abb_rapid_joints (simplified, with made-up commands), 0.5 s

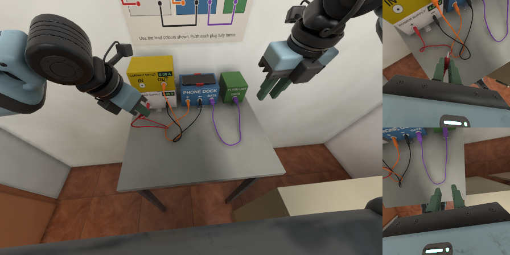R joints 152 51 -100 116 -76 89 -122, 475 -226 205, 18 1 -98, 10 -100 0, 26. L joints 129 42 -85 118 85 -77 36, 505 106 144, 31 -27 -91, -67 -75 -1, 11. Torso joints 329. Base. Head -5 52. Camera 214 -6 423, 61 -5 -79, -9 -100 0
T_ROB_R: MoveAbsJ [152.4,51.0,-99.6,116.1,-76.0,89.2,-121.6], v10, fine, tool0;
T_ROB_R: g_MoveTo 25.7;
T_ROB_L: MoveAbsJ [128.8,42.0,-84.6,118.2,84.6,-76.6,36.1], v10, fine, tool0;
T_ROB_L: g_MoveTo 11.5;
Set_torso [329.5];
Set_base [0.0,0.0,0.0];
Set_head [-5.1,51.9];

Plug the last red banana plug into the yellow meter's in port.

T_ROB_R: MoveAbsJ [152.2,51.0,-99.8,116.2,-76.2,89.0,-121.6], v10, fine, tool0;
T_ROB_L: MoveAbsJ [128.9,36.9,-86.5,105.5,78.9,-80.4,49.7], v150, fine, tool0;
T_ROB_L: g_MoveTo 0.0;
Set_torso [331.6];
